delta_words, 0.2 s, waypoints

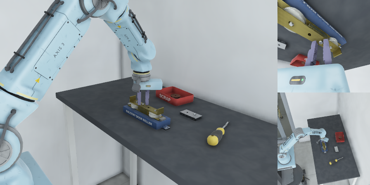R 11 348 884, 0 100 1, -100 0 -3, 17. Base. Camera 412, 0 33 94, 100 -1 0

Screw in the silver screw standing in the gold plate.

R right 3 near 6 ccw 52 B500500500
